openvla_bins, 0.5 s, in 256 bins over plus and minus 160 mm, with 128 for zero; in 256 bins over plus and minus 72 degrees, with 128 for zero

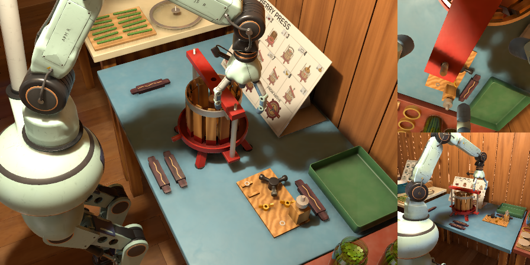R 112 -91 1256, -2 66 75, 93 -26 25, 106, tips 0 -64 147, 51 30 147, -53 30 146. Base. Camera 1136, -1 -68 -73

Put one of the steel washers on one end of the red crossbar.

160 198 114 128 128 127 125 128 138 128 117 121 121 140 121 123 128 128 128
